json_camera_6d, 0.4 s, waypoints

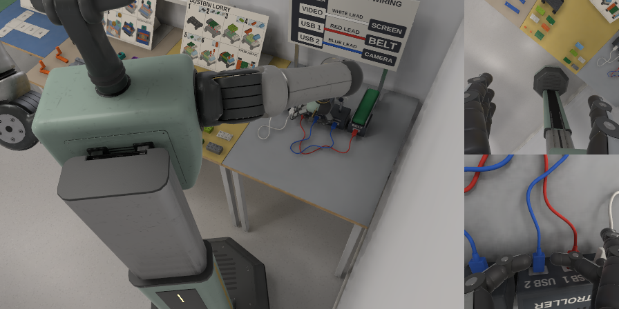R 332 -137 1530, -1 48 88, -91 -37 19, 22, tips 0 -22 129, 23 84 142, 0 18 130, -23 84 143. L -436 -467 1060, 9 58 81, 99 -10 -4, 126, tips 0 76 145, 23 -74 147, 0 -74 147, -23 -74 147. Base. Camera 1938, -10 -57 -81
{"right": {"position": [0.332, -0.137, 1.530], "rotation": [-0.417, 0.796, -0.439, -0.909, -0.370, 0.191], "gripper": 0.022, "thumb": [0.000, -0.022, 0.129], "index": [0.023, 0.084, 0.142], "middle": [0.000, 0.018, 0.130], "ring": [-0.023, 0.084, 0.143]}, "left": {"position": [-0.436, -0.467, 1.060], "rotation": [-0.059, -0.810, 0.583, 0.994, -0.103, -0.043], "gripper": 0.126, "thumb": [0.000, 0.076, 0.145], "index": [0.023, -0.074, 0.147], "middle": [0.000, -0.074, 0.147], "ring": [-0.023, -0.074, 0.147]}, "base": [0.000, 0.000, 0.000]}

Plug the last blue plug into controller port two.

{"right": {"position": [0.304, -0.148, 1.464], "rotation": [-0.455, 0.769, -0.449, -0.890, -0.373, 0.262], "gripper": 0.031, "thumb": [0.000, -0.025, 0.129], "index": [0.023, 0.102, 0.130], "middle": [0.000, 0.024, 0.131], "ring": [-0.023, 0.101, 0.130]}, "left": {"position": [-0.436, -0.467, 1.060], "rotation": [-0.058, -0.811, 0.582, 0.994, -0.103, -0.044], "gripper": 0.126, "thumb": [0.000, 0.076, 0.145], "index": [0.023, -0.074, 0.147], "middle": [0.000, -0.074, 0.147], "ring": [-0.023, -0.074, 0.147]}, "base": [0.000, 0.000, 0.000]}
